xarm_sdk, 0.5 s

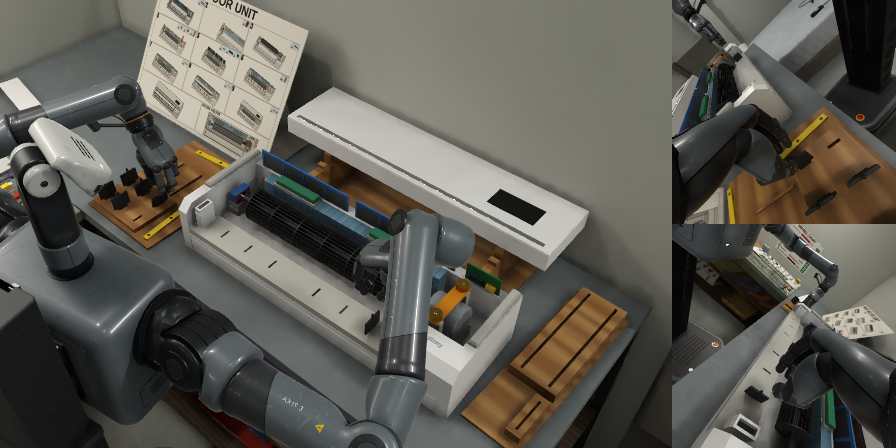R 388 -342 180, 2 7 -100, 11 99 8, 15, tips 16 31 123, 25 63 125, 6 62 124, -13 40 67. L 490 274 85, 3 8 -100, 24 97 9, 20, tips 17 -29 124, 25 -65 124, 6 -65 125, -13 -40 66. Base. Camera -378 -718 1165, 62 37 -69, 51 -86 0
right.set_servo_cartesian([388.3, -342.1, 180.1, 175.7, 0.6, 173.9])
right.set_gripper_position(129)
right.move_thumb(16.2, 31.3, 123.3)
right.move_index(24.9, 62.5, 125.0)
right.move_middle(5.6, 62.2, 124.3)
right.move_ring(-13.1, 40.0, 66.5)
left.set_servo_cartesian([489.9, 274.5, 85.0, 175.0, 0.7, 166.0])
left.set_gripper_position(173)
left.move_thumb(17.0, -28.6, 123.7)
left.move_index(25.1, -64.5, 124.4)
left.move_middle(5.6, -64.9, 124.9)
left.move_ring(-13.1, -40.3, 66.4)
base.move(0.0, 0.0, 0.0)

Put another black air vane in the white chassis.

right.set_servo_cartesian([388.3, -342.1, 180.0, 175.7, 0.7, 173.9])
right.set_gripper_position(135)
right.move_thumb(16.3, 30.5, 123.7)
right.move_index(24.5, 62.8, 124.8)
right.move_middle(5.6, 62.8, 124.3)
right.move_ring(-13.1, 40.0, 66.6)
left.set_servo_cartesian([487.7, 276.4, 61.0, 175.4, 0.3, 166.5])
left.set_gripper_position(174)
left.move_thumb(17.0, -28.2, 123.0)
left.move_index(25.0, -64.7, 124.5)
left.move_middle(5.6, -65.0, 125.0)
left.move_ring(-13.2, -40.6, 66.3)
